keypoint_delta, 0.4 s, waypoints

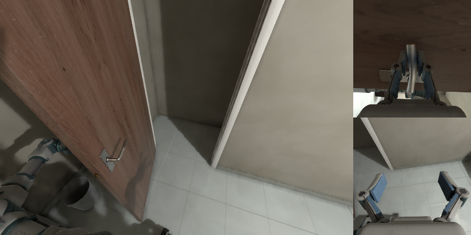R 535 444 12, 37 49 79, 91 -1 -42, 96. L -414 557 411, 100 1 10, 1 -100 2, 18. Base. Head 24 43. Camera 1577, 0 68 73, 100 0 0

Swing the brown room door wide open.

R498499501501501499501501499 L498500501501516499501480501 B429600442
